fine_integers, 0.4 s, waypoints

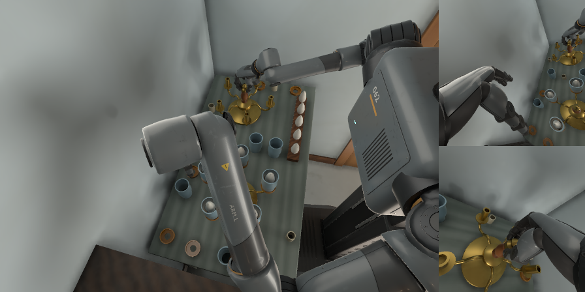R 423 -486 177, 0 -1 -100, 86 -52 0, 24, tips 18 27 124, 25 64 124, 6 71 126, -14 43 57. L 560 49 524, 0 -1 -100, -62 78 -1, 96, tips 17 13 122, 29 -106 123, 6 -107 125, -13 -40 67. Base. Camera 394 319 1018, 12 -50 -86, -99 -9 -8
42283,-48604,17654,27333,15402,-76,2432,1795,2682,12379,2506,6402,12449,560,7126,12618,-1357,4299,5670,55953,4876,52354,-10360,29644,-115,9600,1687,1296,12185,2906,-10600,12348,560,-10692,12459,-1309,-4013,6699,0,0,0

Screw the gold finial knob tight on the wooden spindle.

42267,-48716,17739,23249,21001,-150,3485,1642,2128,12381,2575,7231,12445,560,7244,12441,-1346,4021,6499,55916,4873,52396,-10357,29636,-104,9600,1691,1265,12196,2906,-10600,12348,560,-10692,12459,-1290,-4015,6689,0,0,0
